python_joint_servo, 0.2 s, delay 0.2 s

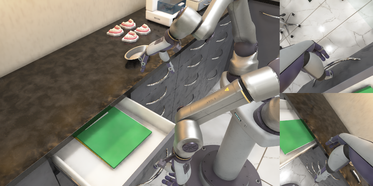R joints -42 38 88 -49 69 86, 525 -6 1027, -14 -4 -99, 89 -43 -11, 106, tips 16 -13 136, 28 115 137, 5 115 138, -18 116 134. L joints 8 37 95 -23 45 141, 563 349 825, 47 -48 -74, 51 -54 67, 44, tips 16 -21 136, 25 -81 138, 5 -82 138, -15 -82 134. Camera 698 764 1592, -10 -74 -66, -99 13 0
right.servo_j([-0.741, 0.663, 1.535, -0.862, 1.204, 1.506])
right.gripper.move(0.106)
right.move_thumb(0.016, -0.013, 0.136)
right.move_index(0.028, 0.115, 0.137)
right.move_middle(0.005, 0.115, 0.138)
right.move_ring(-0.018, 0.116, 0.134)
left.servo_j([0.140, 0.638, 1.655, -0.403, 0.778, 2.469])
left.gripper.move(0.044)
left.move_thumb(0.016, -0.021, 0.136)
left.move_index(0.025, -0.081, 0.138)
left.move_middle(0.005, -0.082, 0.138)
left.move_ring(-0.015, -0.082, 0.134)

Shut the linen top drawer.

right.servo_j([-0.740, 0.663, 1.535, -0.861, 1.204, 1.506])
right.move_thumb(0.016, -0.012, 0.136)
right.move_index(0.028, 0.116, 0.137)
left.servo_j([0.089, 0.716, 1.553, -0.311, 0.742, 2.448])
left.move_middle(0.005, -0.082, 0.137)
left.move_ring(-0.015, -0.083, 0.134)
